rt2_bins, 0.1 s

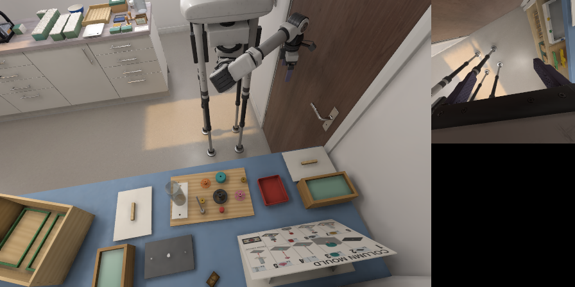R 407 258 301, -3 4 -100, 99 -14 -4, 110. Base. Camera 1204 -125 932, -55 0 -83, 9 99 -5

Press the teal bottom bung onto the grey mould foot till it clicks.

0 128 128 128 128 128 128 0 133 117 128
